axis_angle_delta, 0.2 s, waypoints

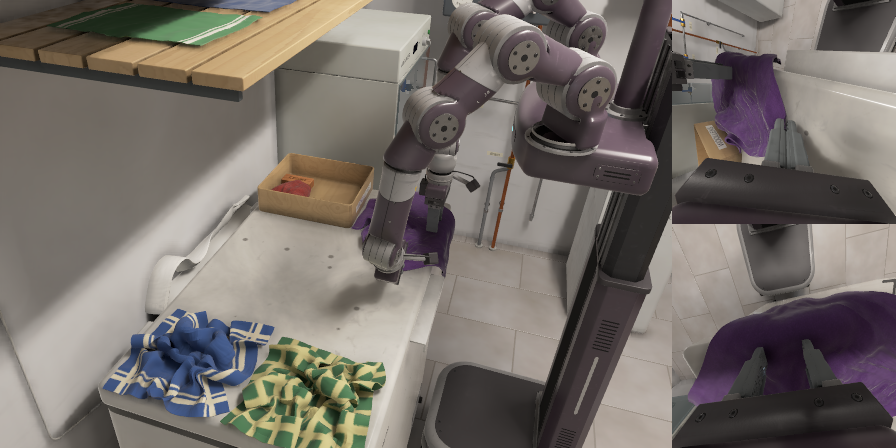R 300 -18 27, -1 0 -100, 0 100 0, 50. L 339 219 32, -1 -71 -70, -1 70 -71, 4. Base. Camera 138 1237 812, 28 -79 -54, -94 -34 2

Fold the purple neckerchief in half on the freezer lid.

right position: 0.0 0.0 -0.4
left position: 0.0 0.0 -0.1; rotation: 0.73 -0.24 -0.64 0.6; gripper: 0.6
base: 0.0 0.0 0.0
